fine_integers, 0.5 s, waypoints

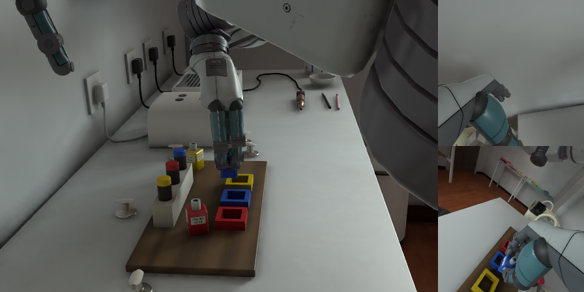R 520 -227 93, 1 2 -100, 21 98 2, 25, tips 22 36 153, 34 81 154, 9 82 154. L 819 -22 310, 0 0 -100, -100 0 0, 119, tips 22 14 152, 30 -130 154, 6 -130 154. Camera 702 543 408, -20 -91 -35, -97 23 -4
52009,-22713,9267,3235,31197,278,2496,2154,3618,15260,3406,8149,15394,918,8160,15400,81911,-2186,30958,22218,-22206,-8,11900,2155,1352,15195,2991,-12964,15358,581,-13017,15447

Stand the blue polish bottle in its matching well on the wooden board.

51533,-19755,7464,5519,30839,563,1034,2265,5043,14902,3310,7388,15191,857,7528,15155,81924,-2200,30952,22220,-22208,0,11900,2156,1352,15195,2991,-12964,15358,581,-13017,15446
